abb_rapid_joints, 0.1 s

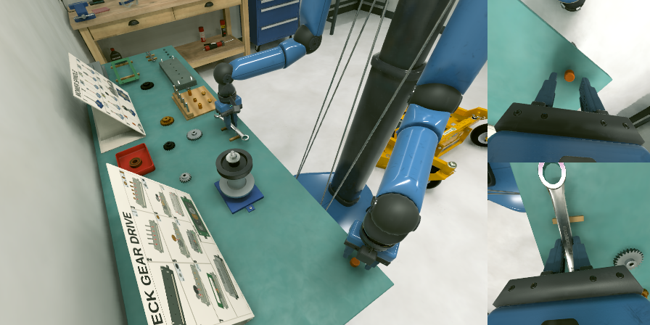R joints 10 -1 88 0 -87 75, 423 -274 49, 0 0 -100, 100 8 0, 19. L joints 27 0 86 0 -86 0, 397 374 44, 0 0 -100, -45 89 0, 43. Torso joints 845. Base. Camera 720 439 673, -28 -60 -75, -87 49 -7
T_ROB_R: MoveAbsJ [9.7,-0.8,87.9,0.1,-87.1,75.4], vmax, fine, tool0;
T_ROB_R: g_MoveTo 19.4;
T_ROB_L: MoveAbsJ [26.7,0.4,85.7,0.1,-86.1,-0.1], vmax, fine, tool0;
T_ROB_L: g_MoveTo 43.4;
Set_torso [845.0];
Set_base [0.0,0.0,0.0];

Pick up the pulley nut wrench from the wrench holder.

T_ROB_R: MoveAbsJ [6.8,-2.8,97.6,0.1,-94.9,60.2], vmax, fine, tool0;
T_ROB_R: g_MoveTo 0.4;
T_ROB_L: MoveAbsJ [26.8,0.4,85.7,0.2,-86.1,-0.2], vmax, fine, tool0;
Set_base [-0.2,0.0,0.0];
